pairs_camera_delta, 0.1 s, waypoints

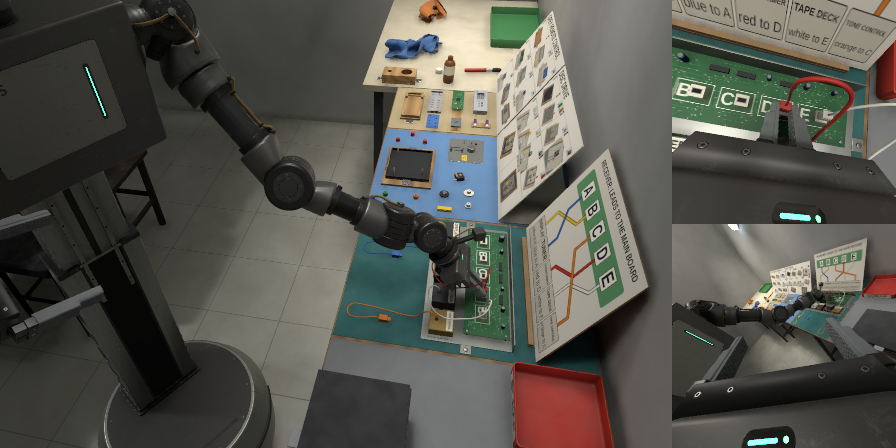R -316 39 598, 65 -33 69, 64 72 -26, 110. L 332 149 1191, 66 63 40, -21 67 -71, 14. Base. Camera 1779, -5 -73 -68

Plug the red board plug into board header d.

R: position x=+4 y=+0 z=+0 rotation rx=+0.0 ry=-0.1 rz=+0.1 | L: position x=+1 y=+9 z=+8 rotation rx=+0.7 ry=-0.1 rz=+1.4 grip=-14 | base forward=+0 left=+0 turn_left=-0.1
